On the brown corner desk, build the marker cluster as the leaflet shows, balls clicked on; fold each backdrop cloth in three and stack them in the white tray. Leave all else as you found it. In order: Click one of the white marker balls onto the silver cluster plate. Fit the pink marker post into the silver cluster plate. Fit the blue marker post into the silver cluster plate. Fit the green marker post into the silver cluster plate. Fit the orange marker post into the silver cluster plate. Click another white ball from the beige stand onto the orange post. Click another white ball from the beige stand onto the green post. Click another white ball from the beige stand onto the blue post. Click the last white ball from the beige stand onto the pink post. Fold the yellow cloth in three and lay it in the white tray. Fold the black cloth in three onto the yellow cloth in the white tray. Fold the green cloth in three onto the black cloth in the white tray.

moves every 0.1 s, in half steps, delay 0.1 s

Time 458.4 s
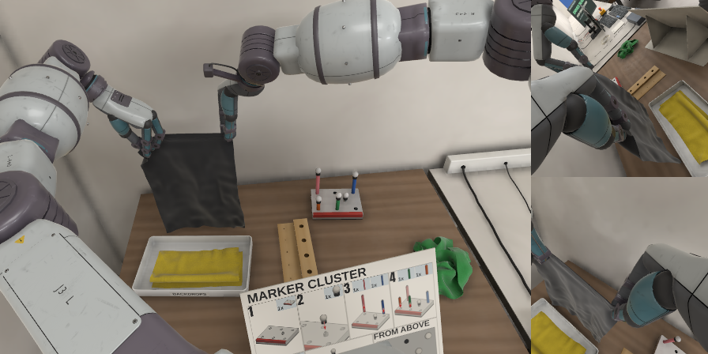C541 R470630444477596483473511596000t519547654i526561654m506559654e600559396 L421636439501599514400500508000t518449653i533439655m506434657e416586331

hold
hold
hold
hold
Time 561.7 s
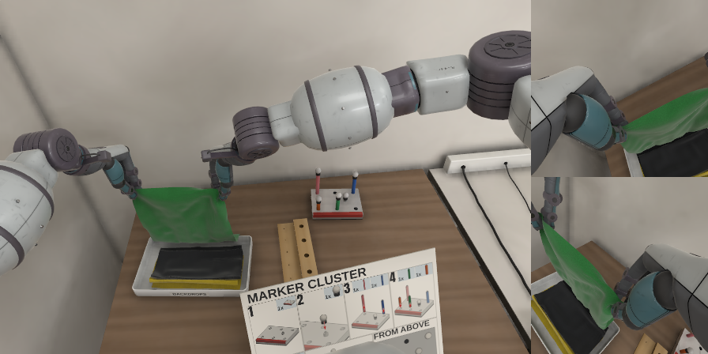C541 R465658419483598487460506592000t522551651i531569654m506567653e598579399 L412653421521598500496500400000t519451653i529437655m506440654e393600281

hold
hold
R500502496 L499502495
R499506490 L499506490
R499512481 L499512481
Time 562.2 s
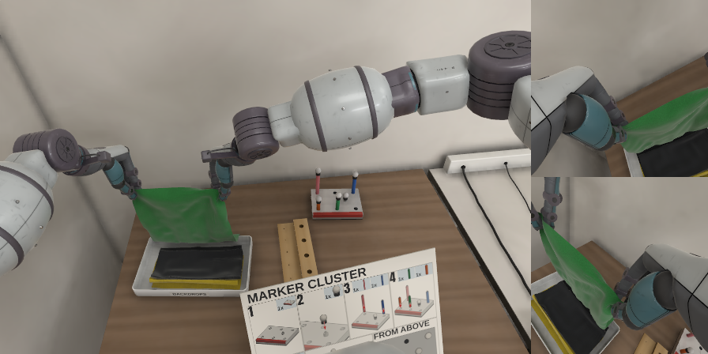C541 R465659419483598486460506591000t522551651i531569654m506567653e598579399 L412653420521598500496500400000t519451653i529437655m506440654e393600280

R500514477 L500514477
R499514474e497502498 L497514473
R499512474e496500500 L497514473
R497512473e496502500 L500512472
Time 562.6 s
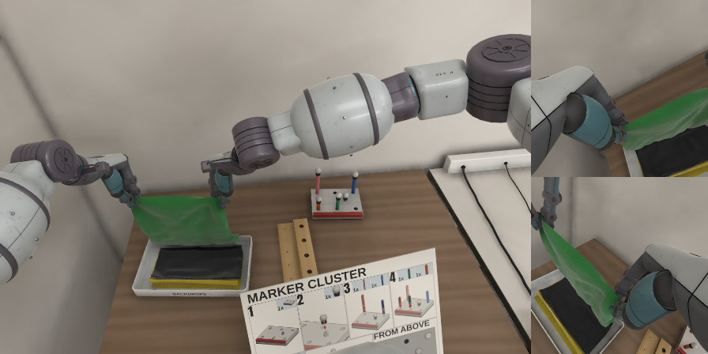C541 R465661415483598487460506592000t522551651i531569654m506567653e598580398 L412656416521598500496500400000t519451653i529437655m506440654e392600276

R500516472e496508500 L498514471
R499508474e496502500 L497508473
R497508473 L500510472
R499512469 L499514469
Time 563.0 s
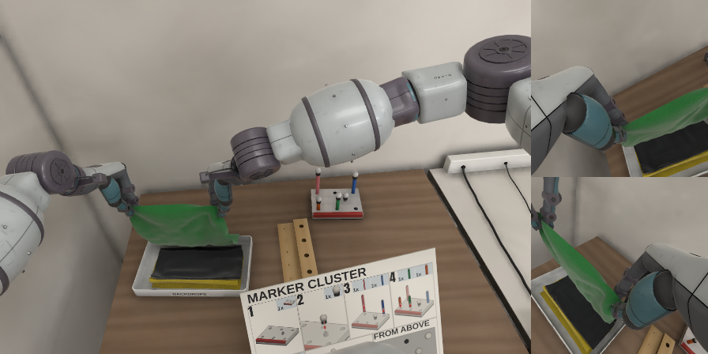C541 R465663409483598487460505592000t522551651i531569654m506567653e597581398 L412658410521598500496501400000t519451653i529437655m506440654e391599270

R497506473 L497506473
R497504473 L498504471
R499506469 L499506469
R499504469 L499504469
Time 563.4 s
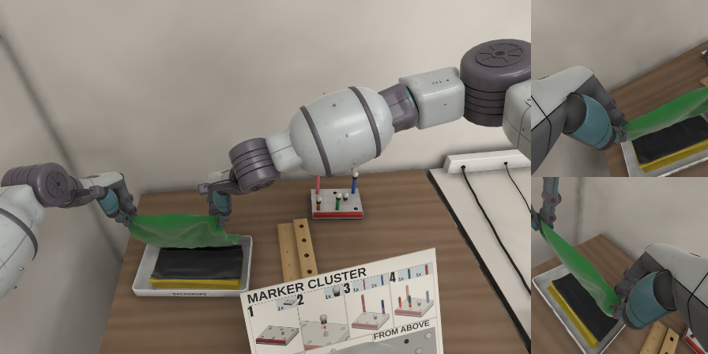C541 R464665403483598487460506592000t522551651i531569654m506567653e596582398 L412660403521598500496501400000t519451653i529437655m506440654e390598265

R498504471e494498499 L498504471
R498504471e492496498 L500502472
R497502473e492498498 L498502471
R500504477e494502499 L498504476
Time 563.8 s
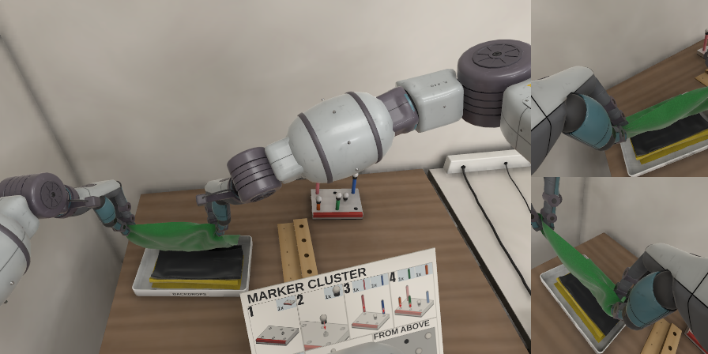C541 R464666397483598487460506592000t522551651i531569654m506567653e595582398 L411661398521598500496501400000t519451653i529437655m506440654e390596259

R498504483 L499504481
R500500493
hold
R500500500
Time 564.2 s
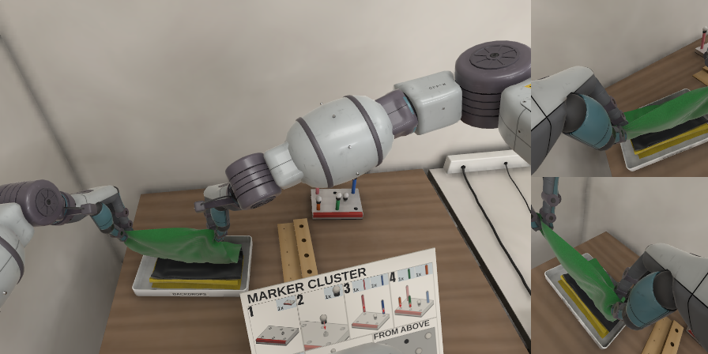C541 R464666393483598487460506592000t522551651i531569654m506567653e594583398 L411661394521598500496501400000t519451653i529437655m506440654e389595255

hold
L500500500
hold
hold
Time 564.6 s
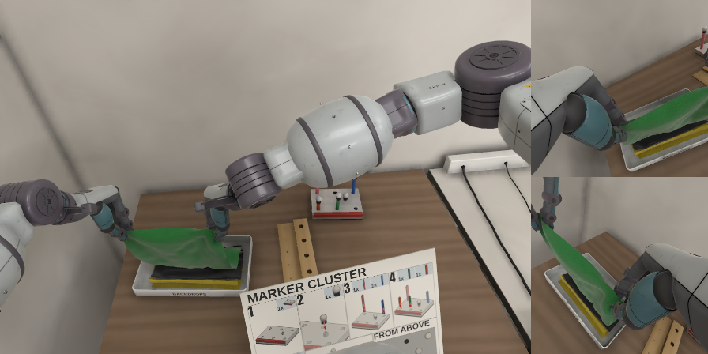C541 R464666394483598486460506592000t522551651i531569654m506567653e594583398 L411661394521598500496500400000t519451653i529437655m506440654e389595255

hold
hold
hold
hold
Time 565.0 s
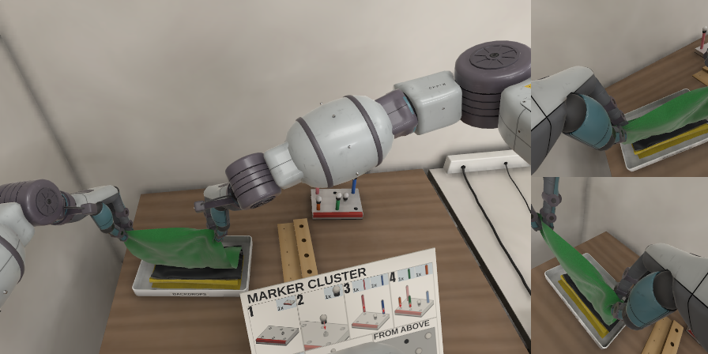C541 R464666393483598486460506592000t522551651i531569654m506567653e594583398 L411661394521598500496500400000t519451653i529437655m506440654e389595255

hold
hold
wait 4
R500498507 L500498507
R502496517 L502496517
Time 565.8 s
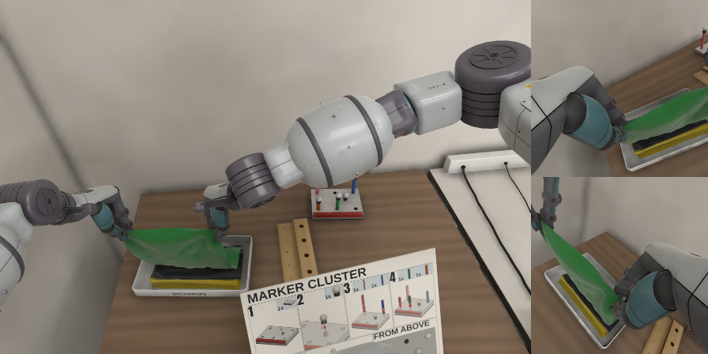C541 R464666394483598486460506591000t522551651i531569654m506567653e594583398 L411661394521598500496500400000t519451653i529437655m506440654e389595255

R502494529 L502494529
R502494536 L501494538499500502500e502504536
R503492539 L501492542
R503490539 L501490542
